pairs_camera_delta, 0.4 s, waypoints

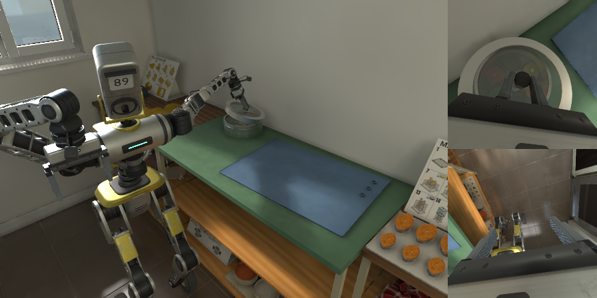R -343 89 761, 4 87 49, -78 33 -53, 110. L 129 -248 1781, 47 80 38, -13 49 -86, 31. Base. Camera 1641, -4 -87 -49

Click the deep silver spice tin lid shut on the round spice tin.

R: position x=+0 y=+0 z=+0 | L: position x=-19 y=+5 z=+17 rotation rx=+0.0 ry=+0.1 rz=+0.3 grip=-16 | base forward=+0 left=+0 turn_left=+0.0
